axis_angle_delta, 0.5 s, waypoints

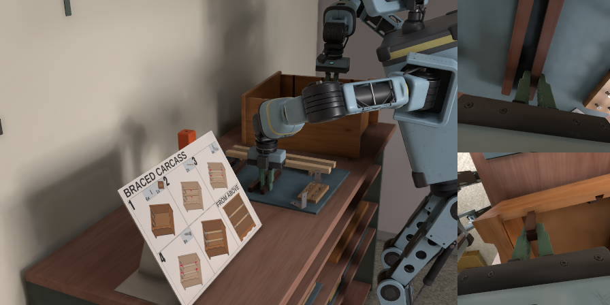R 337 -89 236, 1 -1 -100, 100 -8 1, 13. L 466 309 23, 0 0 -100, -100 7 0, 13. Base. Camera 43 1826 750, 32 -88 -36, -94 -33 -2

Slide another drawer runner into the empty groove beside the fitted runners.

right position: -0.2 0.0 -8.7; rotation: -0.69 0.72 -0.05 0.6; gripper: 0.0
left position: 0.1 0.0 0.0; gripper: 0.0
base: 0.0 0.0 0.0
